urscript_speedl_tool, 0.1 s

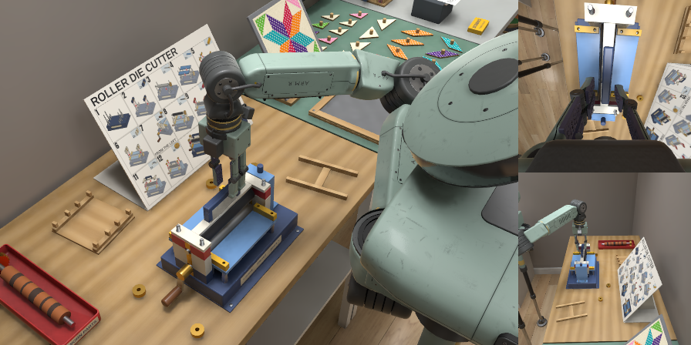R -58 803 831, 0 100 0, -84 0 54, 33. Base. Camera 1022, 0 68 73, 100 -1 0

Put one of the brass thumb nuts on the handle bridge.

speedl(in_tool([0.184, -0.030, -0.094, -0.02, 0.00, -1.56]), a=5)
rq_move(185)
set_base([0.000, 0.000, 0.00])
